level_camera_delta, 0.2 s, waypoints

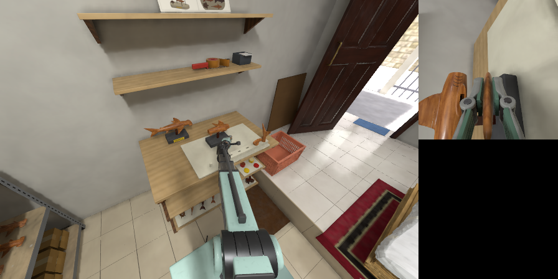R 170 747 850, 37 30 88, 23 89 -40, 11. Base. Camera 877, 0 67 74, 100 0 0

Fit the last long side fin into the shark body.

R483489521532497520489 B500500500
